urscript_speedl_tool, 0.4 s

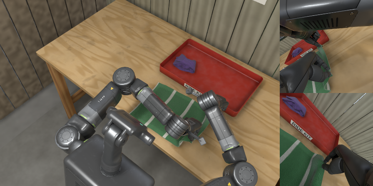R 352 1079 695, 10 99 -8, 65 -1 76, 0, tips 15 38 125, 16 53 126, 6 45 63, -10 43 56, -22 42 51. L 240 1078 558, 11 99 -8, -65 1 -76, 0, tips 14 -36 125, 16 -52 126, 7 -45 63, -10 -43 56, -22 -42 51. Base. Camera 1968, 0 80 60, 100 0 0

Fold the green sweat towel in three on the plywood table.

speedl(in_tool([0.175, -0.006, -0.048, -0.04, -0.68, -0.03]), a=5) # right
rq_move(255) # right
set_thumb([0.000, 0.000, 0.000]) # right
set_index([0.000, 0.000, 0.000]) # right
set_middle([0.000, 0.000, 0.000]) # right
set_ring([0.000, 0.000, 0.000]) # right
set_little([0.000, 0.000, 0.000]) # right
speedl(in_tool([-0.177, 0.012, -0.047, 0.01, 0.69, -0.02]), a=5) # left
rq_move(255) # left
set_thumb([0.000, 0.000, 0.000]) # left
set_index([0.000, 0.000, 0.000]) # left
set_middle([0.000, 0.000, 0.000]) # left
set_ring([0.000, 0.000, 0.000]) # left
set_little([0.000, 0.000, 0.000]) # left
set_base([0.000, 0.000, 0.000])
